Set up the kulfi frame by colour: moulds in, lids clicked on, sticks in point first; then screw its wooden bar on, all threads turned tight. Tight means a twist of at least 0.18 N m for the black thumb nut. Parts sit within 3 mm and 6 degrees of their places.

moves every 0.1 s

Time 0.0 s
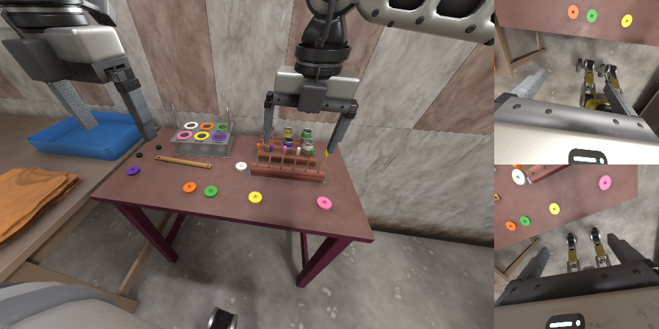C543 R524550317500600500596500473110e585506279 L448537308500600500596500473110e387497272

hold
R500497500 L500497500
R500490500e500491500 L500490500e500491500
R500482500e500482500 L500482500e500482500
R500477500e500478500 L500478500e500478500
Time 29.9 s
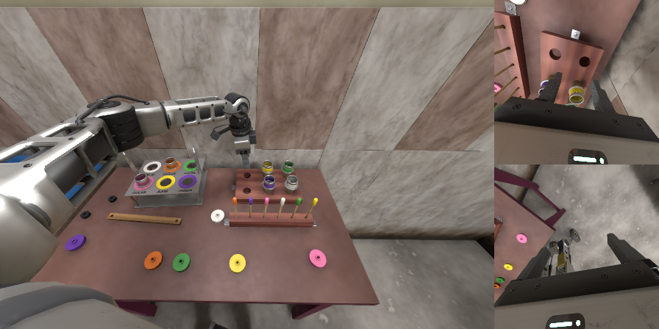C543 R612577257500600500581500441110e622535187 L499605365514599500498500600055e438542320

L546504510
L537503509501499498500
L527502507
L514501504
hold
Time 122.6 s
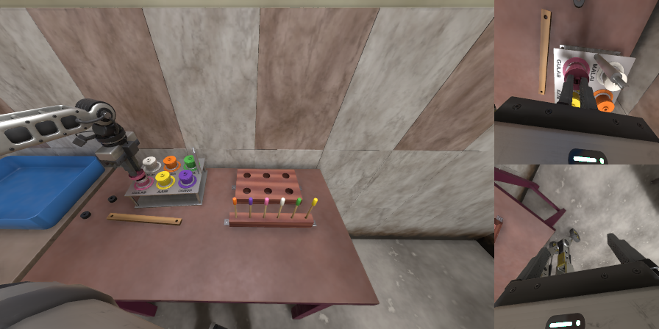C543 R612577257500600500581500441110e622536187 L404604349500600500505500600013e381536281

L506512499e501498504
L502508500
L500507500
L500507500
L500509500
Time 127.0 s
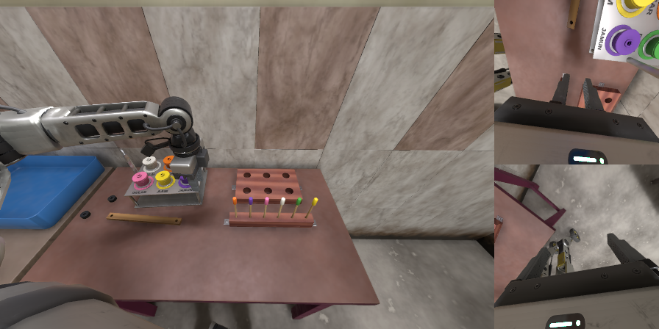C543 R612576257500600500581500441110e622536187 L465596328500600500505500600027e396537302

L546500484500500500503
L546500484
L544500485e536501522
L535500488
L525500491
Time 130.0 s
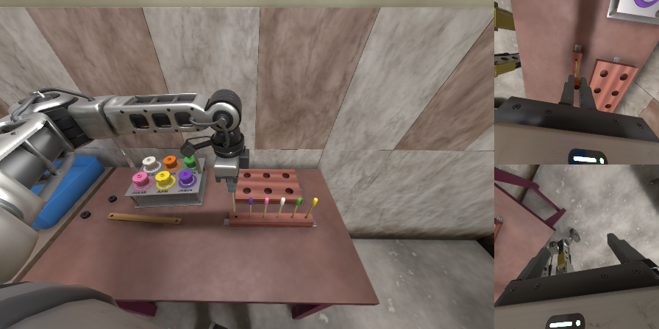C543 R612577257500600500581500441110e622536187 L489590321501600500505500600010e417537315

L473467520
L465478527
L461486530
L459490531e476492484
L459490531
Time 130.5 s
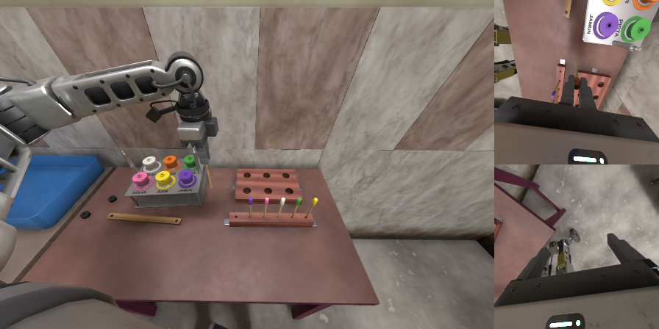C543 R612576257500600500581500441110e622536187 L468577337501600499505501600010e404531308

L459490531
L459491531
L459492532
L459494532
L459496531
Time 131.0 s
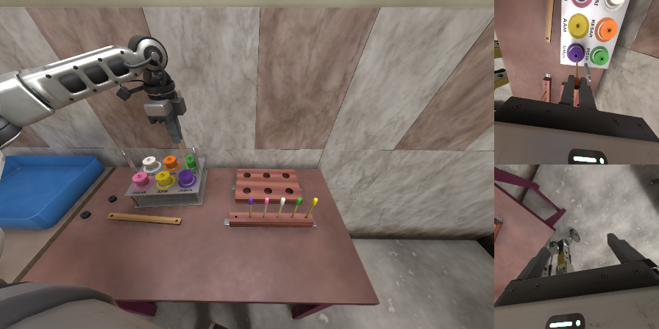C543 R612576257500600500581500441110e622536187 L447573353501600499505501600010e397530303

L459497531
L459499532
L461501530
L468502524
L477502518
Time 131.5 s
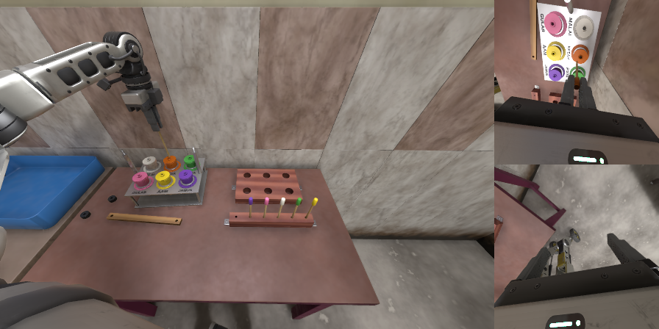C543 R612576257500600500581500441110e622536187 L424573370501600499505501600010e399530304

L489501510
L497500504
hold
hold
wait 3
L501504499
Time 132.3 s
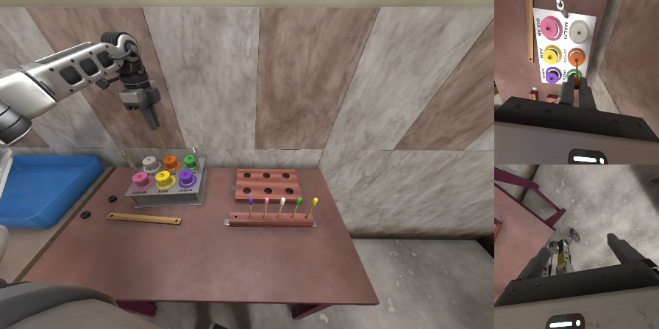C543 R612576257500600500581500441110e622536187 L422573372500600500505500600010e400530305

L501508498500500499500
L501511499
L500512500
L500516500
L500523500
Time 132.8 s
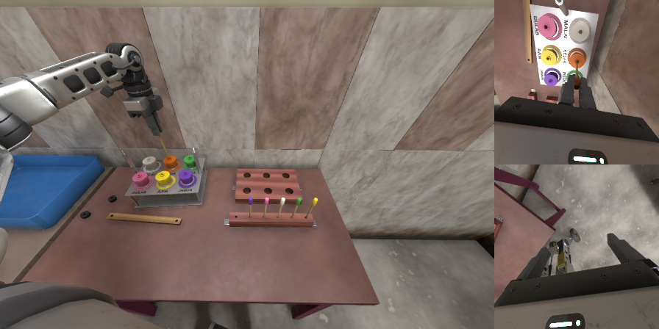C543 R612576257500600500581500441110e622536187 L423579371501600500505500600010e399532304

L500532500
L500538500
L500537500e499508498
L500533500501500499500
L500524501
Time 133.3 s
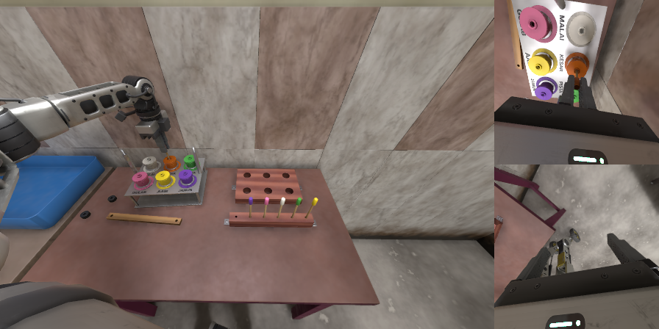C543 R612576257500600500581500441110e622536187 L423598371502600500505500600010e398538303

L499516500
L500508500
hold
hold
hold
L500502500499500500516
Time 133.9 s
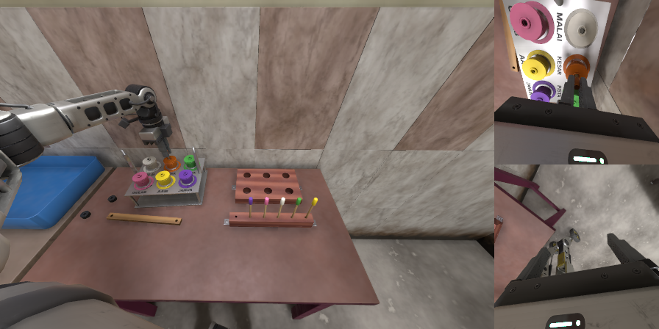C543 R612576257500600500581500441110e622536187 L423602371502600500505499600010e398539303

hold
hold
hold
L501493500
L500481500
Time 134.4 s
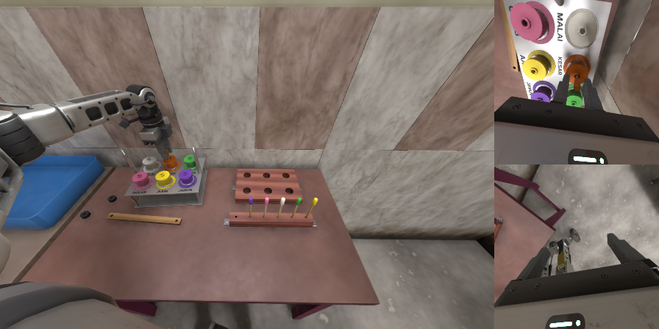C543 R612576257500600500581500441110e622536187 L423601371502600500505500600026e399539304

L504470496
L513464488
L523471479
L532488470
L537501466
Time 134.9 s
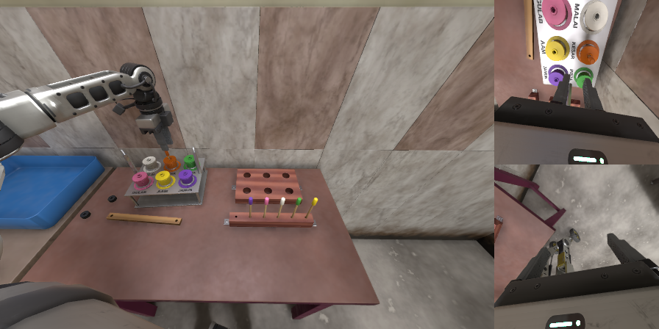C543 R612576257500600500581500441110e622536187 L432587363502600500505500600026e395535300

L539505464500500500500
L541505465
L542506466
L543506468499500500503
L543506470e516500514
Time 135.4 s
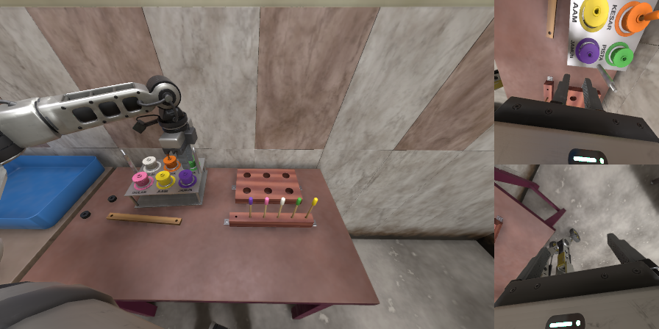C543 R612576257500600500581500441110e622536187 L455590344501600500505500600027e396536301

L545506471
L546505473500500500500
L546505475
L547506477
L548506478
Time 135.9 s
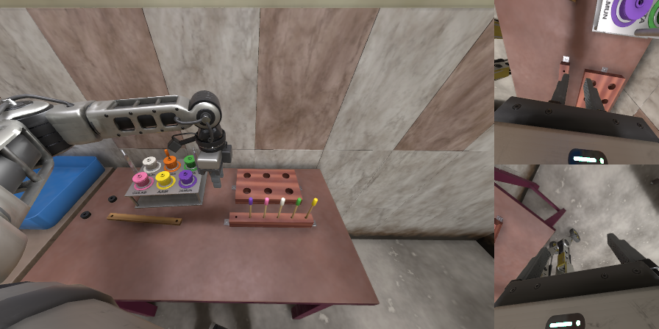C543 R612577257500600500581500441110e622536187 L481594329500600500505500600029e411539312

L548505478
L543504481
L533504486500500500500
L520503491e522498506
L509501496e510496503
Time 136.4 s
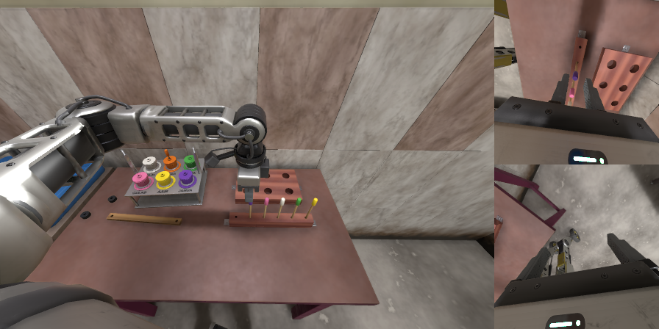C543 R612577257500600500581500441110e622536187 L501596320500600500505500600029e429541319

Le501500500
hold
hold
hold
hold
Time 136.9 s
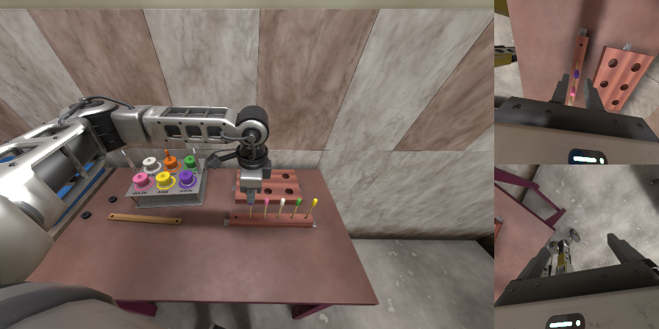C543 R612577257500600500581500441110e622536187 L502596320500600500505500600029e430541319

hold
L500509500
L500519501500499501500
L500522502
L500519502
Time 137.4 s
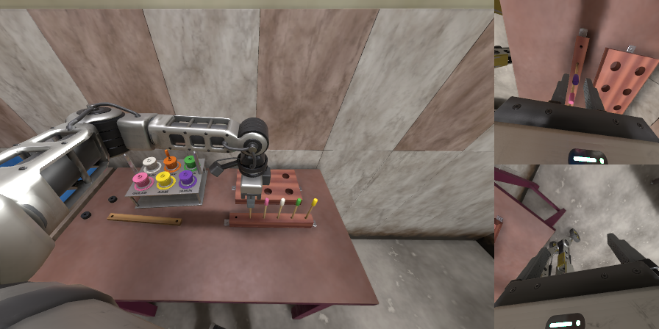C543 R612577257500600500581500441110e622536187 L502604321499600500504500600029e430544319

L499511501
hold
L500500500
L501500500500500499471
hold
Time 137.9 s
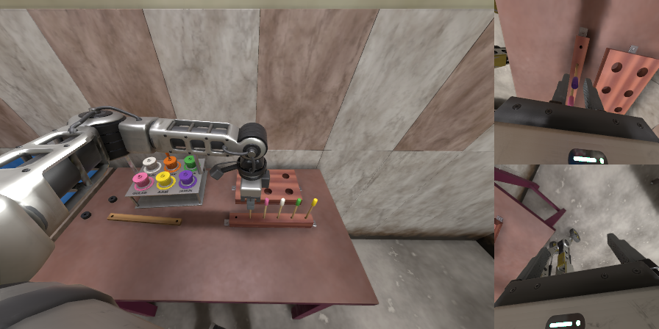C543 R612577257500600500581500441110e622536187 L502606321500600500504500600013e430546318

hold
hold
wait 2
L499490500
L499478500
L500465500
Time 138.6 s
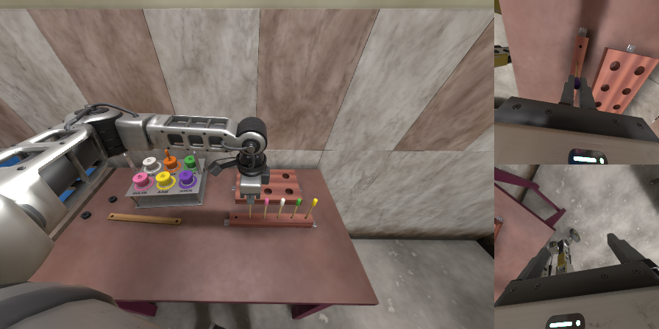C543 R612577257500600500581500441110e622536187 L502601321500600500504500600010e429544319

L497458502500500501500
L487459507
L476466512
L466477517
L460487521
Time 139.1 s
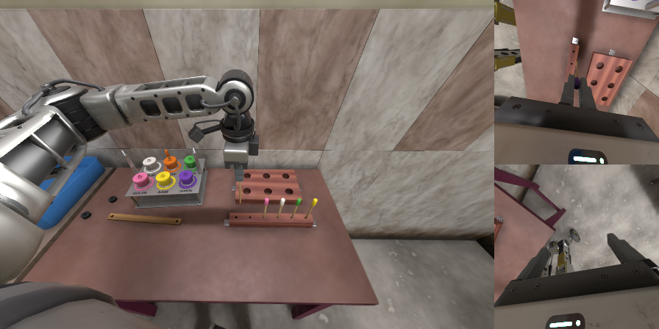C543 R612577257500600500581500441110e622536187 L492582326500600500504500600010e421535317

L458492523
L458493523
L458493522
L458493522
L458493523
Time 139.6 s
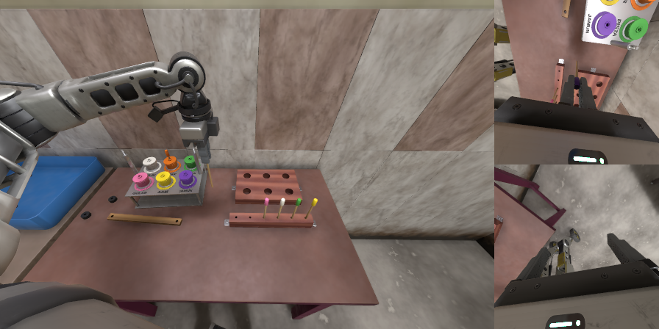C543 R612577257500600500581500441110e622536187 L468577338500600500504500600010e404533308

L458493523
L458493522
L460493521
L468494517
L477496512
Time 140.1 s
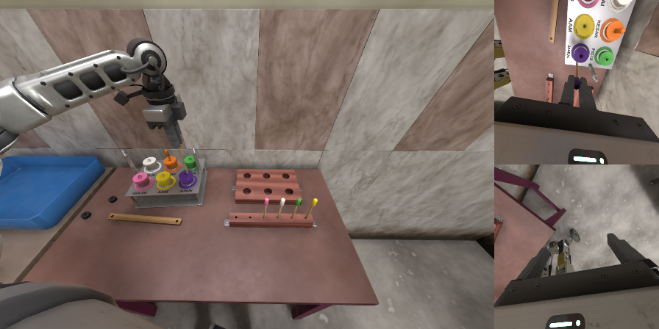C543 R612577257500600500581500441110e622536187 L448574349500600500504500600010e395533301

L488498507
hold
hold
hold
hold
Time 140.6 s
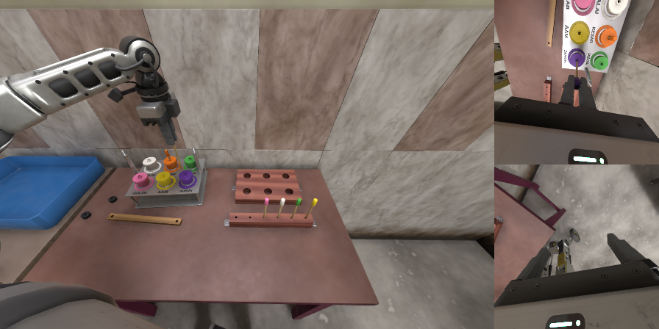C543 R612577257500600500581500441110e622536187 L443573351500600500504500600010e395532300

hold
hold
L501505500500500499500
L501509501500500498500
L500511501
L500511500e498500499
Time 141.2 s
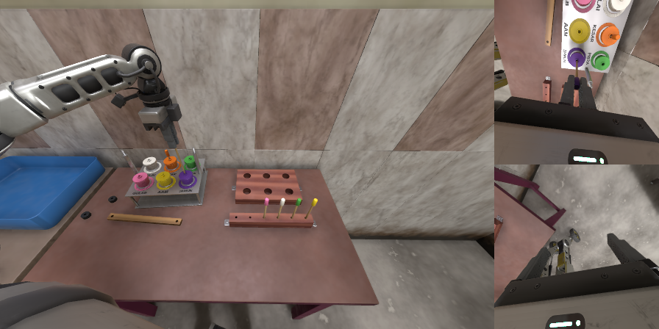C543 R612577257500600500581500441110e622536187 L444577351501600500504500600010e394533300

L501517500e497501498
L501524500
L500532500
L500537501
L500537501
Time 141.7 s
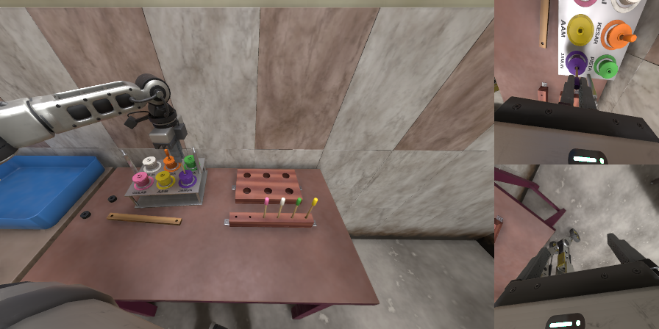C543 R612576257500600500581500441110e622536187 L444593351501600500504500600010e394536299

L500533500
L500524500
L500515500
L500507500
hold
hold
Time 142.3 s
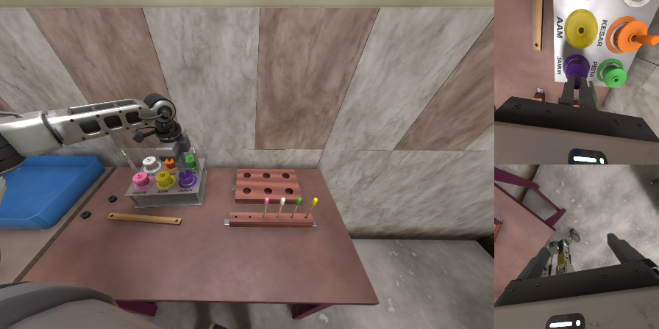C543 R612577257500600500581500441110e622536187 L444602352501600500504500600010e394540299

L500502500500501499516
hold
L500501500500500500500
hold
L500497500
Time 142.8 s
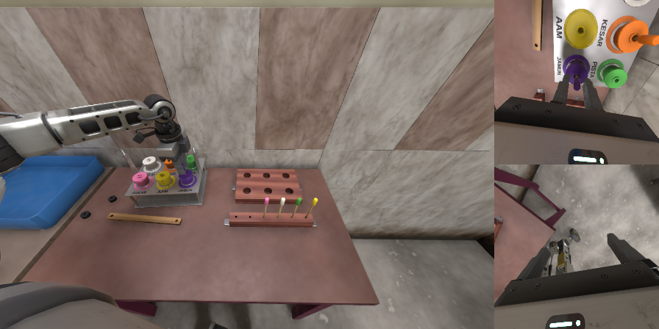C543 R612577257500600500581500441110e622536187 L444602352502600500505500600026e394540299

L500489500
L502478499
L508468496
L517465492
L530478486
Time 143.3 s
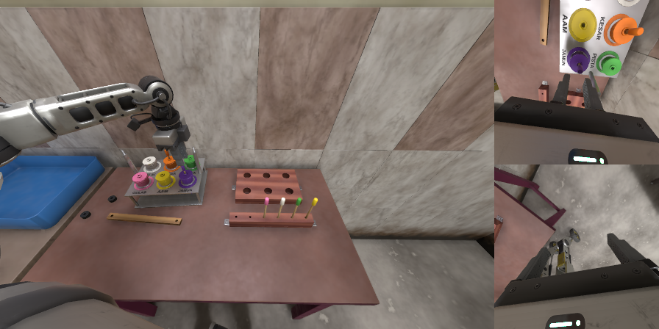C543 R612577257500600500581500441110e622536187 L448589350502600500505500600026e395536300

L540494482
L544504480e520499517
L545506479
L545506479500500501500
L545507479500500501503
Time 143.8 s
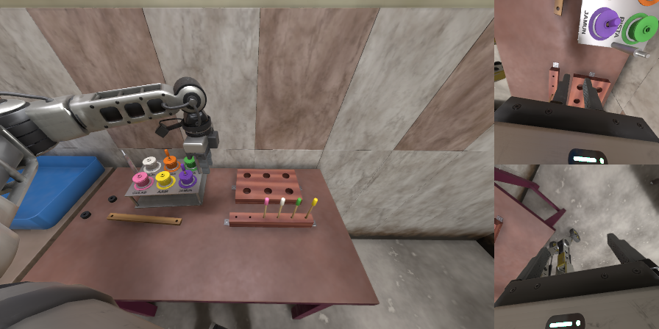C543 R612577257500600500581500441110e622536187 L469589340501600500505500600026e406537309

L545507479
L545507479
L545506479
L545506479
L544507479
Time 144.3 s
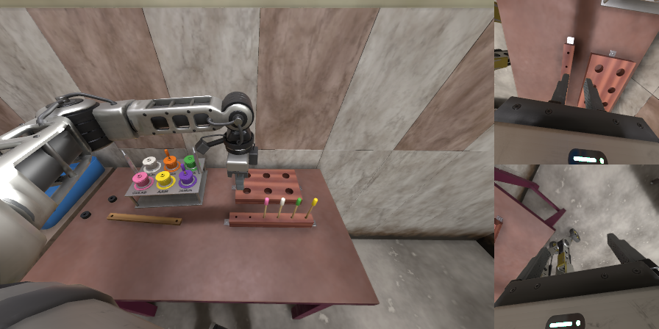C543 R612577257500600500581500441110e622536187 L497593327500600500505500600029e425540318

L542506481
L535504484500500500500
L525503488
L513502494
hold
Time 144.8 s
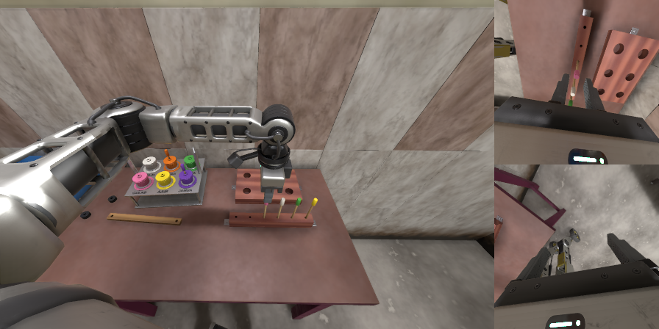C543 R612577257500600500581500441110e622536187 L513596320500600500505500600029e441542321

hold
hold
L500500500
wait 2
L500510500
L500520501e500507499
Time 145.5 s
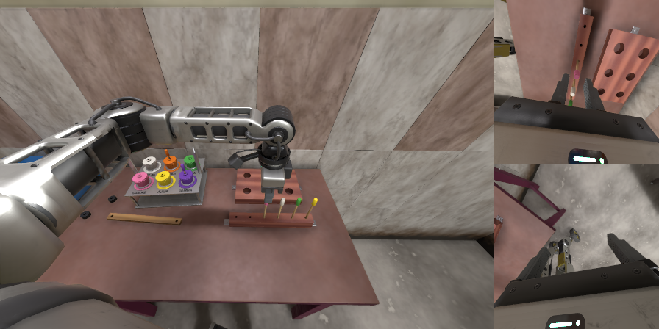C543 R612577257500600500581500441110e622536187 L513597320500600500505500600029e441543321

L500522502e500507499
L500518502
L500511502
L500504501
hold
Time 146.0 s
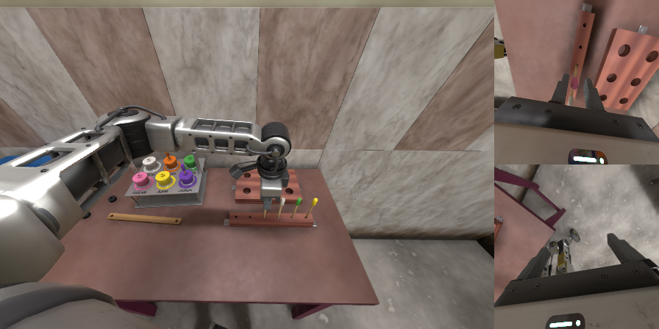C543 R612577257500600500581500441110e622536187 L513605321500600500505500600029e441546320

L500500499500500500471
hold
L500500500
hold
hold
hold
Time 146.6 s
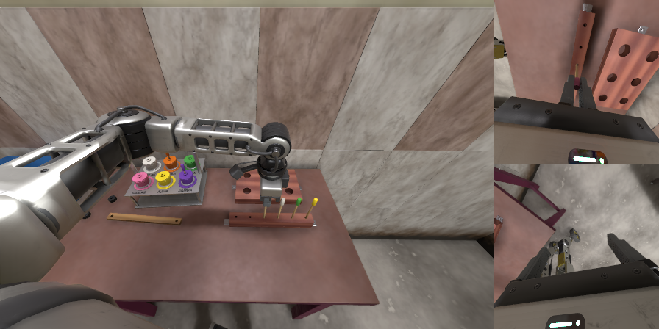C543 R612577257500600500581500441110e622536187 L513605321500600500505500600010e441546320

L500487500
L500473500
L498460500
L494453502
L480457505
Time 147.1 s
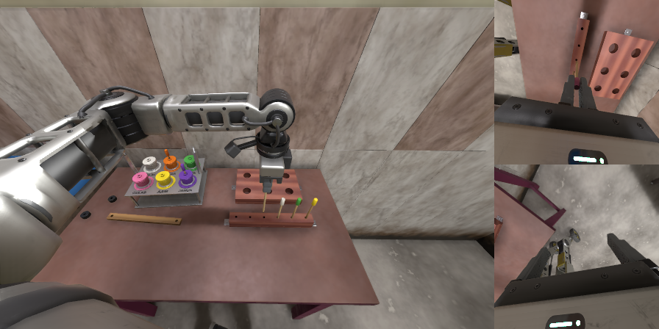C543 R612577257500600500581500441110e622536187 L511587321500600501505499600010e440538321

L465466509
L455477512
L451486513
L449491514
L448492514
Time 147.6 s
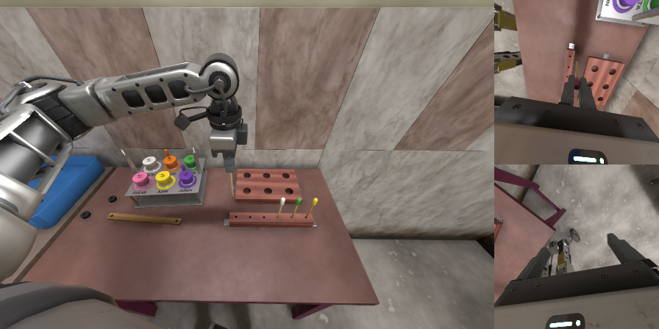C543 R612577257500600500581500441110e622536187 L485576328501600500505500600010e418533315

L448494513
L448496513
L448497514
L448498514
L448498514
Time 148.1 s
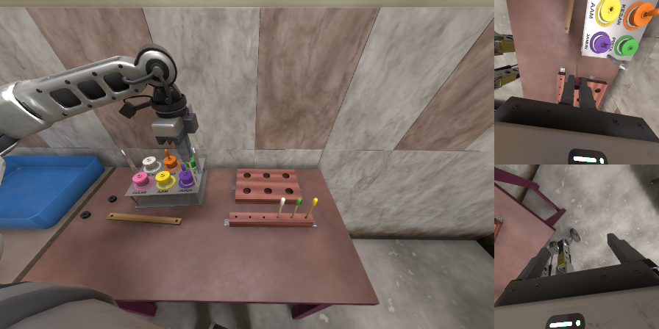C543 R612577257500600500581500441110e622536187 L456574335501600500505500600010e396533301

L448498514
L448499514
L448499514
L448498514
L448498514
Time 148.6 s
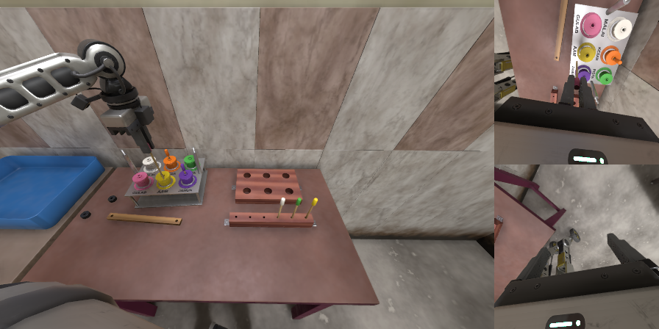C543 R612577257500600500581500441110e622536187 L430573342501600500505500600010e384533288

L448499514
L450499514
L459499511
L471499508
L485499504
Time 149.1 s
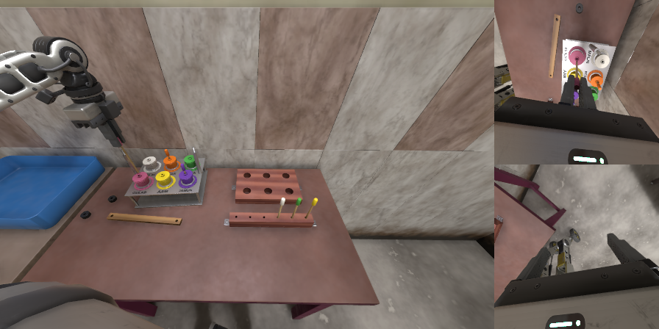C543 R612577257500600500581500441110e622536187 L405573349501600500505500600010e381533282

hold
hold
L500500500
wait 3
L500504500
L500509499500500499500
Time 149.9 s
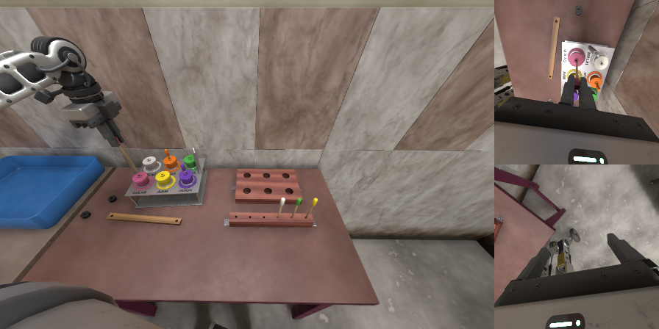C543 R612577257500600500581500441110e622536187 L404573349500600500505500600010e381533282

L500510499
L500511500
L501517500
L501524500
L500531500
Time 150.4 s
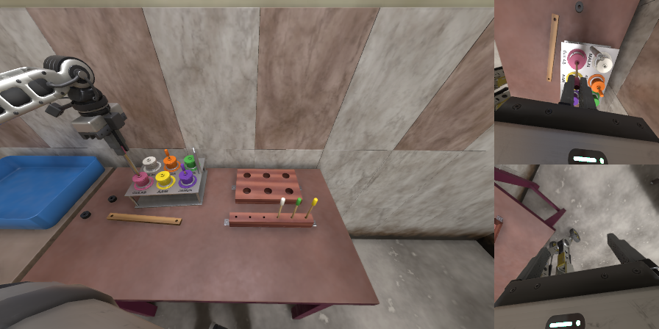C543 R612577257500600500581500441110e622536187 L404582348501600500505500600010e380534280

L500537500
L500538500
L500534500
L500524500
L500515500e500500502
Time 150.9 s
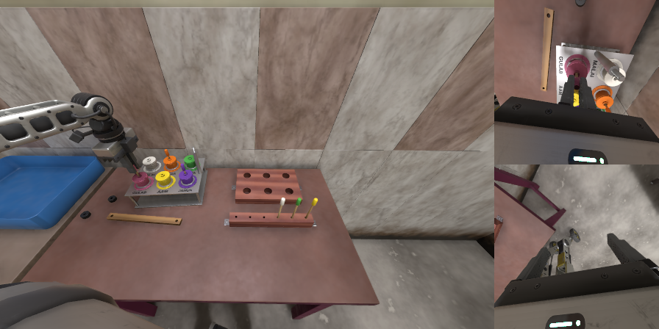C543 R612577257500600500581500441110e622536187 L404601348501600500505500600010e381536281

L500507500e500497502
hold
L500502500
hold
L500502500500500499516
